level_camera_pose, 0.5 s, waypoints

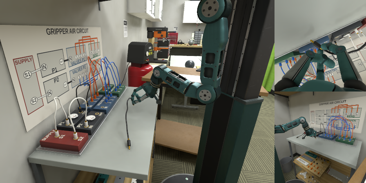R -18 404 890, -79 62 1, -53 -68 -51, 18, tips 0 30 106, 10 6 151, -10 6 151. Base. Camera 1350, 0 36 93, 100 0 0
R496601473421562501447432449018t500500500i500500500m500500500 B500500500

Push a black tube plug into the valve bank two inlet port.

R463599469412548501453413486003t500500499i489495494m510495494
